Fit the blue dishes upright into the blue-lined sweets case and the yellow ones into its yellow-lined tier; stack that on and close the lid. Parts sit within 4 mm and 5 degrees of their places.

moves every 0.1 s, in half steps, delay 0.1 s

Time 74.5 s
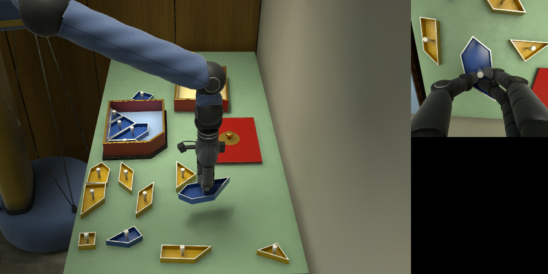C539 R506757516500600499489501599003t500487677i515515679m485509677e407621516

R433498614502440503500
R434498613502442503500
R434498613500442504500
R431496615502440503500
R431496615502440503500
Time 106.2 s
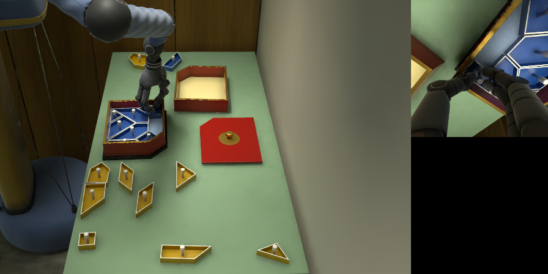C539 R454773637494600501426496433013t500481677i515513677m485518678e439638543

R499432543500490500500t500501500i500502500
R502460589501482497500t500502500i500503501e557490563
R506488624501476497500e584502603
R507498638499472498500i500502501
R504500637499472498500
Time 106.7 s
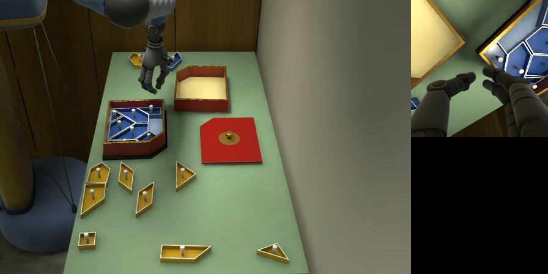C539 R456763657495600501436497423014t500481677i515516678m485518678e451634556

R503498635501472497500i500501500
R502496634502474496500e558514622
R504498633502474496500e552508623
R505498634501474497500e547508629
R506498636501472497500e539508632
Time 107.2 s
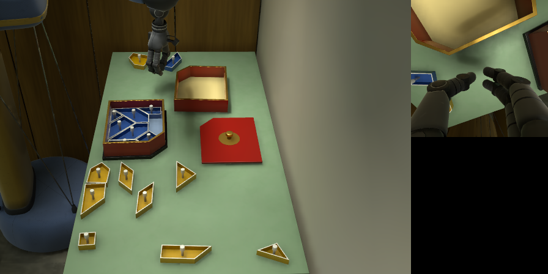C539 R457763693497600500457499410014t500481677i515517678m485518678e469638591

R506498636501472497500e530508630
R505498634502474496500e522506628
R503500635502474496500e516508625
R505498634502474496500e509502627
R504498618501476497500e504500614
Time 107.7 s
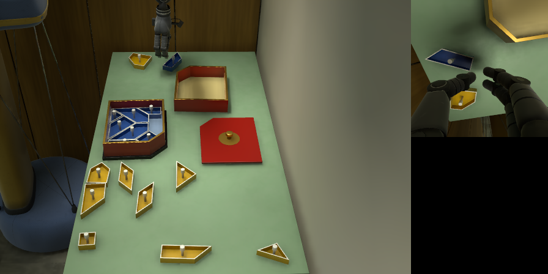C539 R459764730498600500481499402014t500481677i515517678m485518678e477639628

R501498592501482497500
R499498555501488497500
R499498524
hold
R499498498
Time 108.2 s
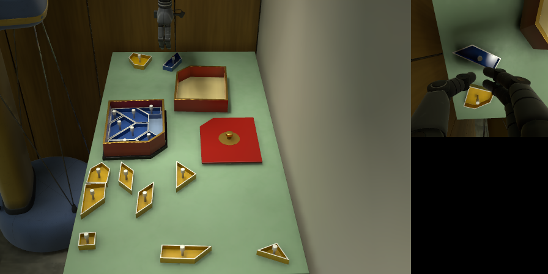C539 R460764747500600499493499400014t500481677i515517678m485518678e477639649

hold
hold
R511504502
R527514502
R540532500500502500500
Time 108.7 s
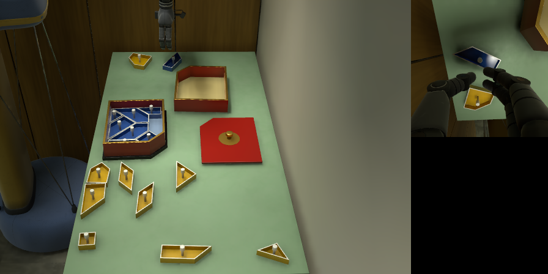C539 R462765747500600500493500400014t500481677i515517678m485518678e477639648

R545548500
R529554501
R509552504
R497536502
R497520502
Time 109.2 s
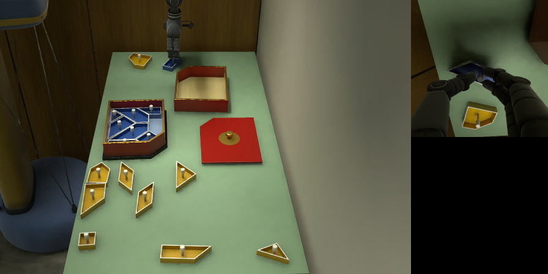C539 R469778747499600499492499400014t500481677i515517678m485518678e475646649

hold
hold
hold
Rt500506500i500495500m500494500
hold
Rt500506499i500495500m500499499
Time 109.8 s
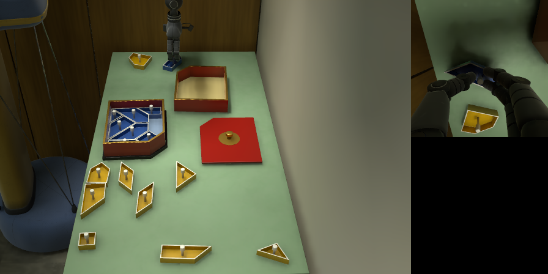C539 R469780747500600500492500400012t500482677i515516678m485517679e475648649

Rt500501499i500495500
Ri500495500
Rt500501500i500500499m500498500
Rt500504499i500499499m500496499
hold
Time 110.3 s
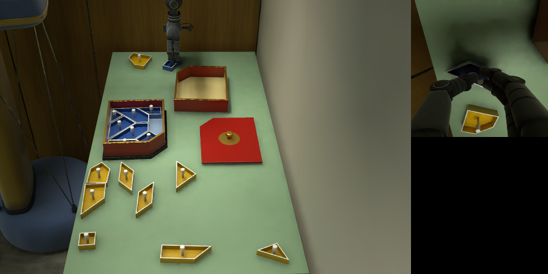C539 R469780747500600500492500400005t500486677i515509677m485517678e475648649

hold
Rt500504499m500496499
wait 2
R497494499
R497486499
R498460501
R498434501
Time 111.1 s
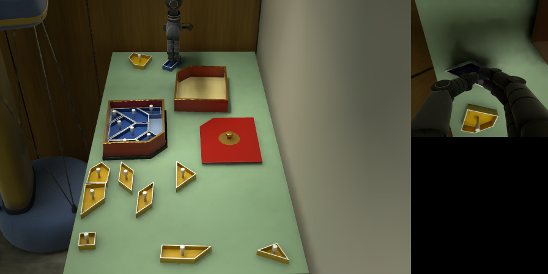C539 R469779746500600500492500400003t500487677i515509677m485517679e475647649

R499418503
R498418501
R498432501
R498454501
R499476503
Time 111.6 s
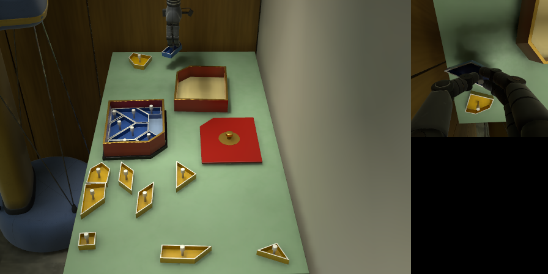C539 R469760746500600500492500400003t500488677i515509677m485517679e477636646

hold
hold
hold
hold
R496498500
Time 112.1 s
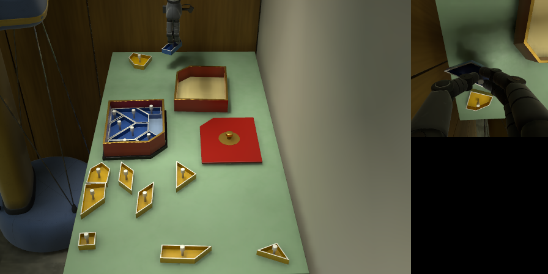C539 R470758747500600500492500400003t500488677i515509677m485517679e477635646

hold
hold
hold
R494496475500514500500e504468483
R491496444502532499500e504466455
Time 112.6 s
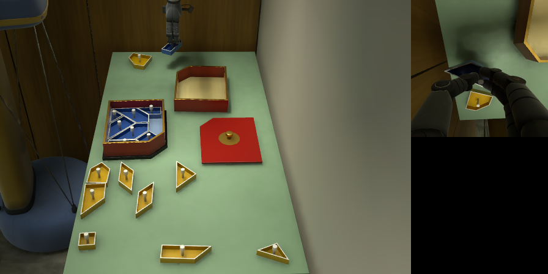C539 R469758746500600500492500400003t500488677i515509677m485517679e477635646

R489494412502550499500e501490412
R486498388501562502500e495512380
R487498375501568502500t500502499m500494498e488516365
R486498377501570502500e481516365
R485498379501570502500e474514365
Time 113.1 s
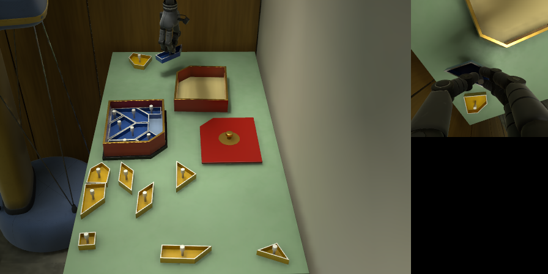C539 R467758722500600501449501414003t500487677i515509677m485517679e477632622

R484496382501568502500e467510369
R485498379499568503500e461506371
R484498378499570503500e452508369
R486498377499570503500e445504369
R485498379501568502500e437500372
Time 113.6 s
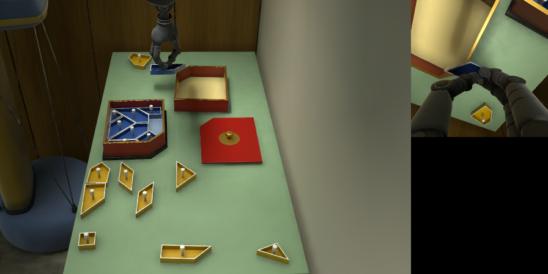C539 R464758689500600503407501463003t500487677i515509677m485516679e468634586

R485496379501568502500e428500372
R485498379500568504500e422500377
R485498379500568504500e416496383
R485498379500568504500e408494385
R485496379500568504500e401492390
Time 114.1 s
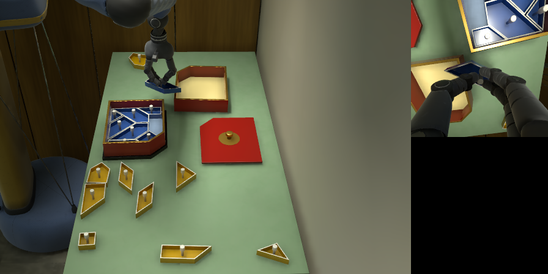C539 R461758656500600504404499526003t500487677i515509677m485516679e448634553

R487496378500568504500e396490396
R487496378499568503500e392488401
R485498384499566503500e393486409
R487498404499556503500e404498428
R492496432499540503500e431496451
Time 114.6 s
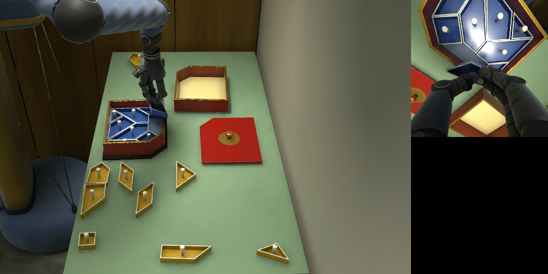C539 R457758623500600506438495578003t500487677i515509677m485516679e421631526

R495496465499520503500e463498476
R499496491500506500500e485498491
hold
hold
R498506504498498497500
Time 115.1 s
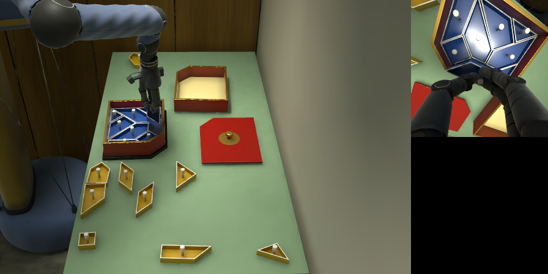C539 R457758613500600506454494588003t500487677i515509677m485516679e412630520

R500516504496496493500
R503528505
R502536503
R502534503
R501524502
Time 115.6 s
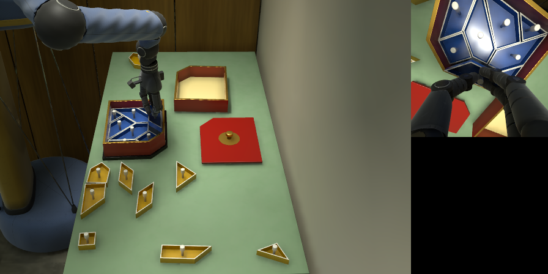C539 R458764614502600504452497588003t500487677i515509677m485516679e415633521

R500508500
hold
R497496502
hold
hold
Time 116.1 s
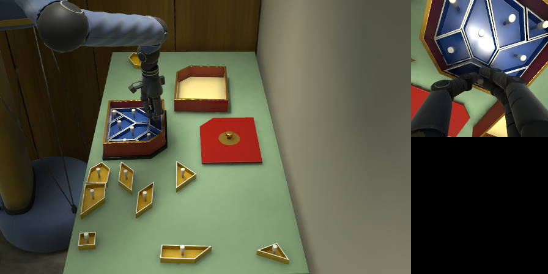C539 R458768614502600504452497588003t500487677i515509677m485516679e416634522

hold
hold
R499496503
hold
hold
hold
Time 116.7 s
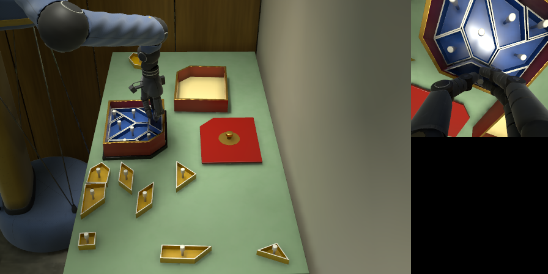C539 R458768614502600504452497588003t500487677i515509677m485516679e416634522

R497498502499500498500
hold
R497502502499500498500
R497508502
R497516502
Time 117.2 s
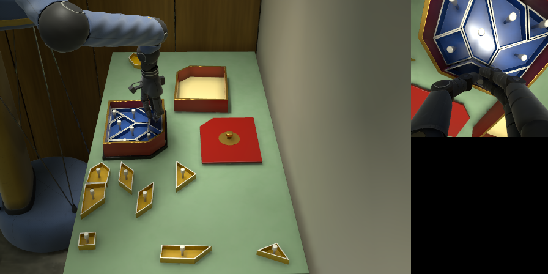C539 R458769614503600504452498588003t500487677i515509677m485516679e416635522

R497518502
R498518501
R498516501
R497510502
R497504502
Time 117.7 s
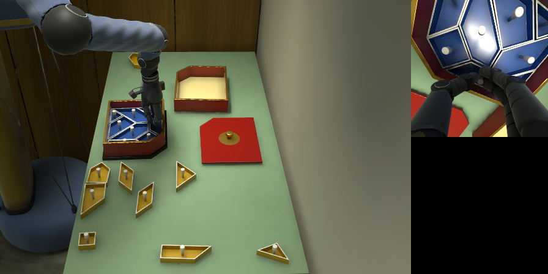C539 R458774614503600504452498588003t500487677i515509677m485516679e417637523

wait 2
Rt500502499m500496498
Rt500501500m500499500
Rt500499500i500501500m500501500
Rt500498500i500503500m500502500
Rt500496500i500504500m500503500
Rt500496500i500504500m500504500
Rt500496500i500504500m500503500
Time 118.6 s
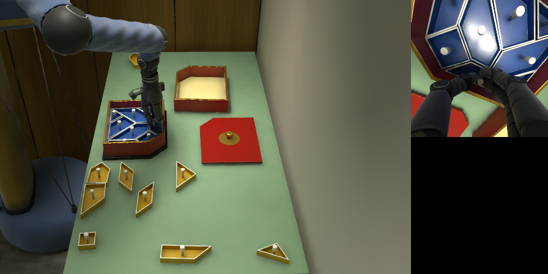C539 R458775614503600504452498588007t500485677i515511677m485518679e417637524

Ri500504501m500499500
Ri500504501
Rm500497500
Rm500498499
hold
hold
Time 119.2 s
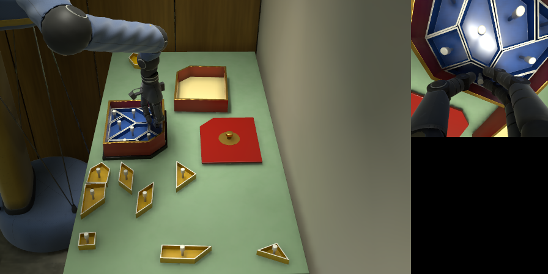C539 R458775614503600504452498588014t500481677i515517678m485518678e417637524

R498490501
R498480501
R498460501
R497444502e489478490
R497442502e493472493
R498452501e491482494
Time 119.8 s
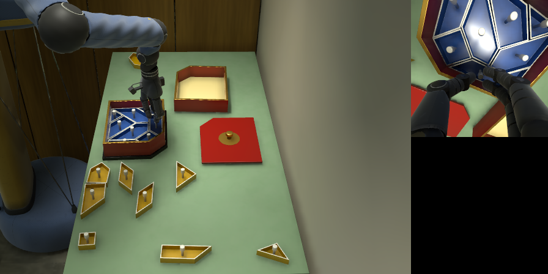C539 R458767614504600504452498588014t500481677i515517678m485517678e415634522

R498472501
hold
hold
hold
hold
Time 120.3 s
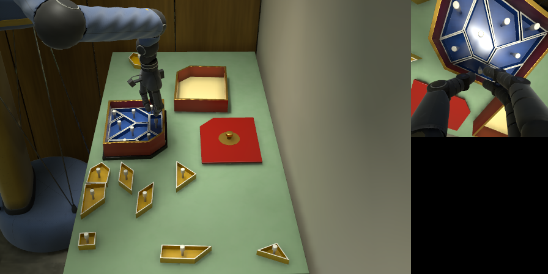C539 R458761614503600504452498588014t500481677i515517678m485517678e415632521

R497496502 B502496500
B505488500
R500498500 B508480500
B512473500
B514467500
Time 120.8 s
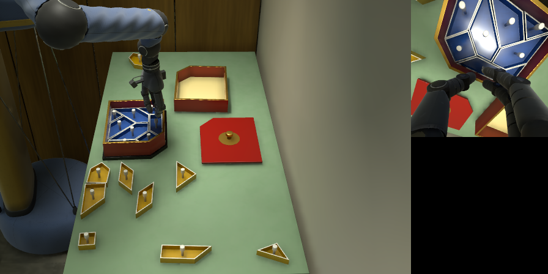C539 R461761610503600503452499588014t500481677i515517678m485517678e417632517

B516463500
B516461500
B516461500
B515464500
B513470500
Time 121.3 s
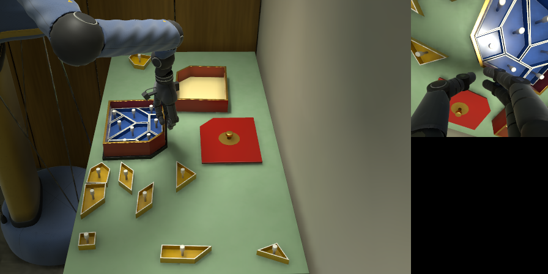C539 R474761593503600504452498588014t500481677i515517678m485517678e430632500

B510476500
B507484500
B503492500
hold
hold
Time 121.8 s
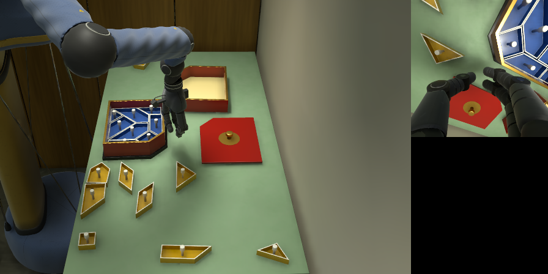C539 R481761584503600504452498588014t500481677i515517678m485517678e437632491

hold
hold
R503500486500480500500
R506500475497458499500
R505500463497438499500
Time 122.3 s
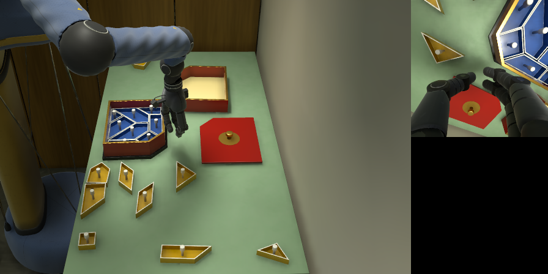C539 R481761583503600504447498585014t500481677i515517678m485517678e436632490

R508502457496424498500
R511504450496418498500
R511504450496416500500e481492488
R511502450496414500500e481490488
R513502449497416499500e477490486
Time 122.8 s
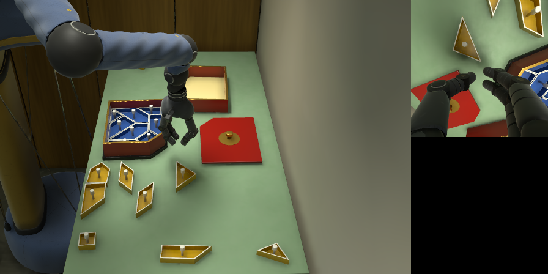C539 R484763571501600502405500532014t500481677i515517678m485517678e431630487

R509502454497424499500e478494488
R505502463497436499500e486496492
R502500477497458499500
R501498490498480501500
hold
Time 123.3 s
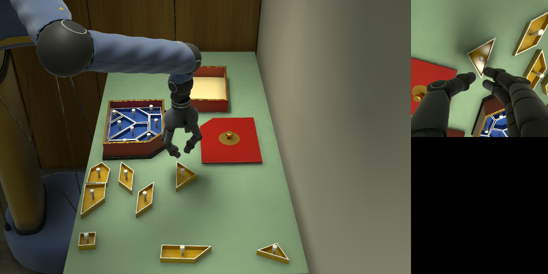C539 R487764559500600500404500471014t500481677i515517678m485517678e427628484

hold
hold
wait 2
R497496499
hold
hold
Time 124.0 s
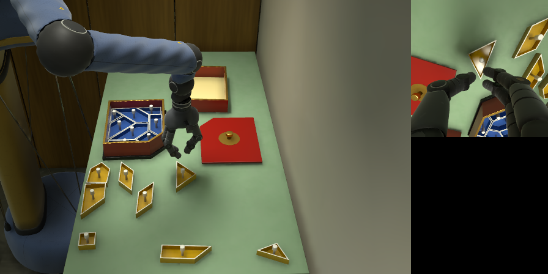C539 R487764559500600500405500469014t500481677i515517678m485517678e427628484

hold
R501504487
R504514473
R506532465499502498500
R506546465
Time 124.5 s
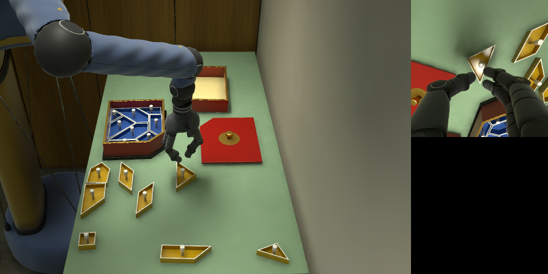C539 R488767555500600500405500469014t500481677i515517678m485517678e426629484

R502552477
R500548493
R498534501
R498516501
R496504500
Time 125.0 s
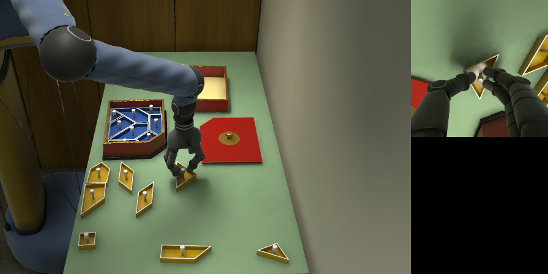C539 R489779551500600500405500469014t500481677i515517678m485518678e427632485

hold
hold
hold
Rt500506500i500495500m500495500
hold
Rt500506500i500495500m500495500
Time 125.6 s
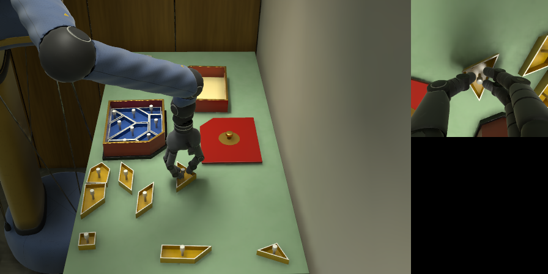C539 R489779551500600500405500469012t500482677i515516678m485517678e427632485

Rt500501500i500495500m500501500
Rt500500499i500495500
Rt500503499i500499500m500498499
Rt500506498i500499499m500495499
hold
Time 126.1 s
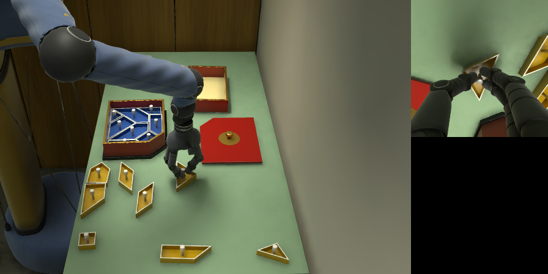C539 R489779551500600500405500469005t500485677i515509678m485516678e427632485

hold
Rm500495498
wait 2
R497494502
R497486502
R497460502
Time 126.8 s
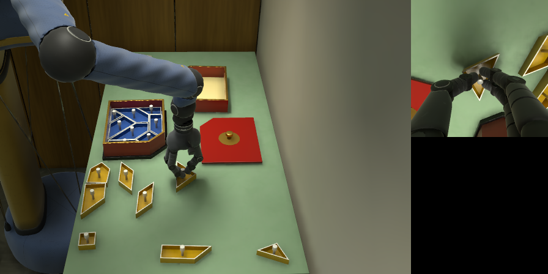C539 R489779551500600500405500469003t500487677i515508677m485516678e427632485

R497432502
R498418501
R499416503
R498434501
R499454503501500502500
